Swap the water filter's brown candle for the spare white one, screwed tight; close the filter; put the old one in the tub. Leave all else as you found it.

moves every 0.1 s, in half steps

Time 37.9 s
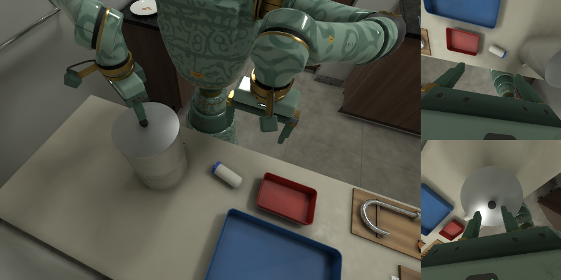C558 R451602336500600500435500576044e413554397 L524599318500600501407500537110e584562353

hold
R501522504500500500489
R502542508
R502552508
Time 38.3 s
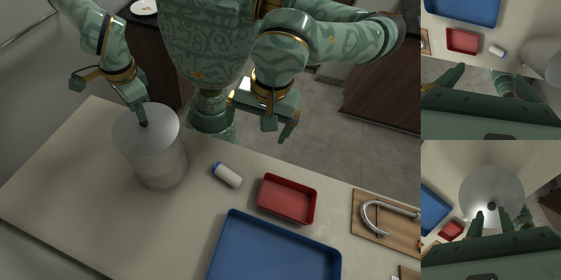C558 R451606337500600500435500576033e412557397 L524598318500600501407499537110e584562353

R502550506
R501544504
R501534502
R501518502
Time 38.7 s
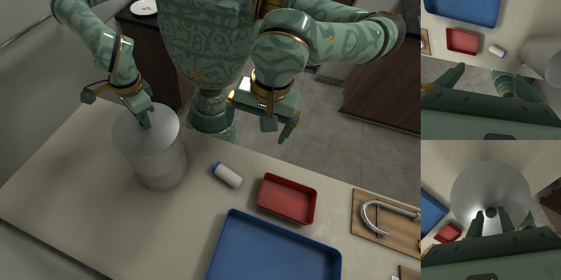C558 R452616337500600500435500576033e410562396 L524599318500600501407499537110e584562353

R501506502500500500467
hold
hold
hold
R500496500
